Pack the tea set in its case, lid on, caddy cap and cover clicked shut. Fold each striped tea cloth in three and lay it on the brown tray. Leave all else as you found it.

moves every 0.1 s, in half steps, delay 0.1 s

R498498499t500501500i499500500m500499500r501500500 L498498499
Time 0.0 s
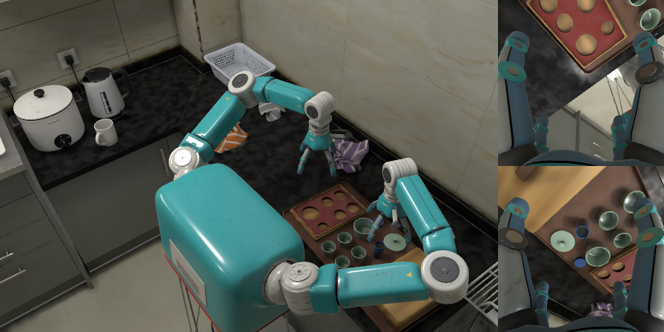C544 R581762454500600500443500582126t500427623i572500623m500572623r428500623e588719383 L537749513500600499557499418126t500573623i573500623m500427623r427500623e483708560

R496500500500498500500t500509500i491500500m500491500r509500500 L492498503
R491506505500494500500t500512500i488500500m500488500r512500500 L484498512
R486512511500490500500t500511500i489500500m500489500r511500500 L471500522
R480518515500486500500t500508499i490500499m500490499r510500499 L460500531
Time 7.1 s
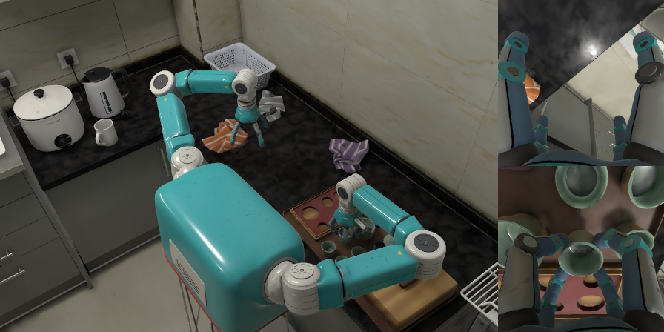C544 R557796477500600500404500528040t500473623i526500623m500526623r474500623e589739412 L483753558500600500557500418126t500573623i573500623m500427623r427500623e415714579

R502462531
R502478549
R504490561
R505494568
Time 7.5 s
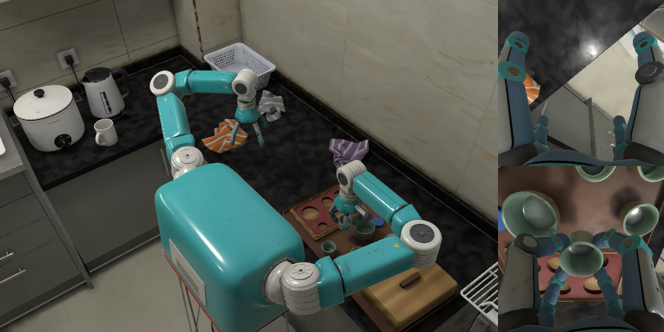C544 R558790485499600500404499528040t500473623i526500623m500526623r474500623e587735418 L483753558500600500557500418126t500573623i573500623m500427623r427500623e415714579

R504498570501500498500
R505498568
R505498568
R505498568
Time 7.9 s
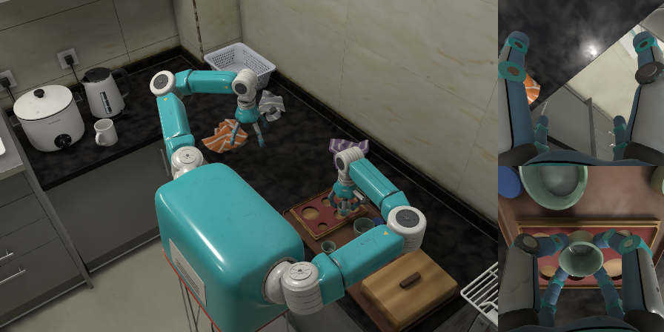C544 R560789501500600500404500528040t500473623i526500623m500526623r474500623e582736430 L483753558500600500557500418126t500573623i573500623m500427623r427500623e415714579

R504498570
R503496569
R504498565
R505498563
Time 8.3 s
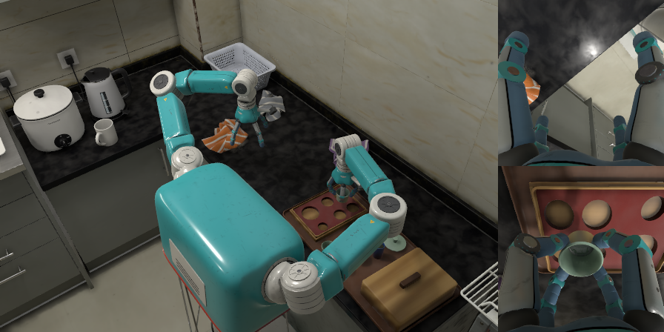C544 R561790516499600500404500528040t500473623i526500623m500526623r474500623e573737443 L483753558500600500557500418126t500573623i573500623m500427623r427500623e415714579

R503502554
R501508542
R502518525501500498500
R501524512
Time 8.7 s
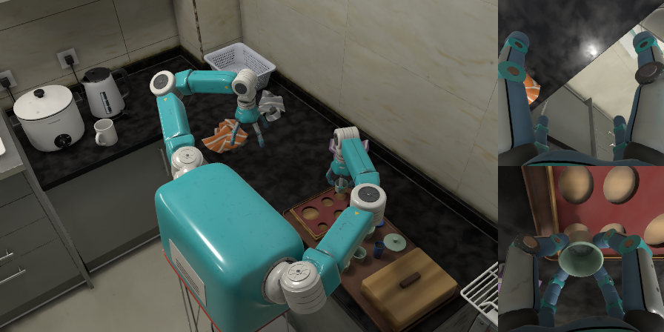C544 R562791527499600500404499528040t500473623i526500623m500526623r474500623e563738454 L483753558500600500557500418126t500573623i573500623m500427623r427500623e415714579

R501526503
R500524500
R498518499
R498512499
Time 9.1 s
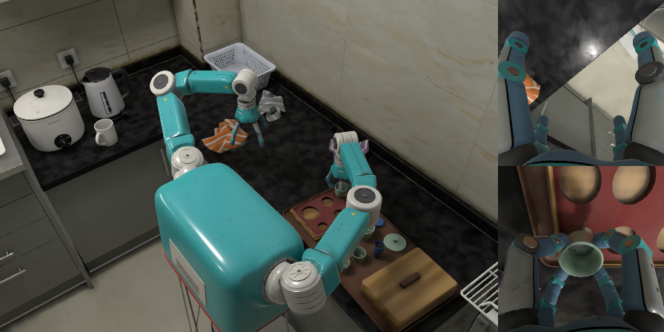C544 R562798528500600500404500527040t500473623i526500623m500526623r474500623e560741456 L483753558500600500557500418126t500573623i573500623m500427623r427500623e415714579

hold
hold
hold
R499498502
R498500504
